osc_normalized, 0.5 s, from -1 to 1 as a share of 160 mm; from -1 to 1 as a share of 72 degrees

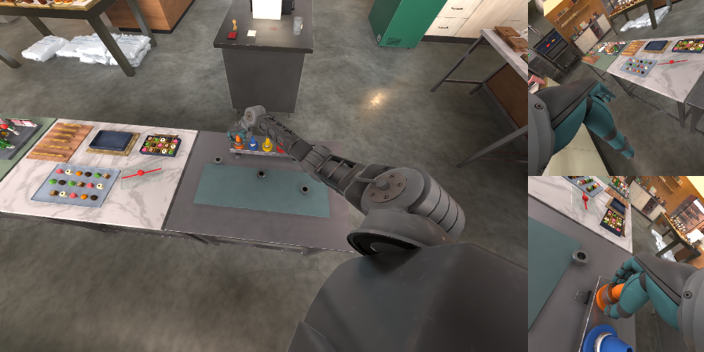R 617 -511 80, -1 -1 -100, 98 20 -1, 48, tips 15 15 124, 23 78 125, 7 78 126, -10 41 66. L 553 292 437, 0 0 -100, -100 0 0, 96, tips 15 12 123, 21 -106 124, 4 -106 125, -13 -107 122. Base. Head -60 62. Camera 192 -56 818, 24 -41 -88, -86 -50 0

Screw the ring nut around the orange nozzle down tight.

[-0.002, -0.001, -0.004, 0.000, -0.003, 0.318, -0.01, 0.000, 0.000, 0.000, 0.000, 0.000, 0.000, 0.000, 0.000, 0.000, 0.000, 0.000, 0.000, 0.000, 0.000, 0.000, 0.000, 0.000, 0.000, -1.00, 0.000, 0.000, 0.000, 0.000, 0.000, 0.000, 0.000, 0.000, 0.000, 0.000, 0.000, 0.000, 0.000, 0.000, 0.000, 0.000, 0.000]
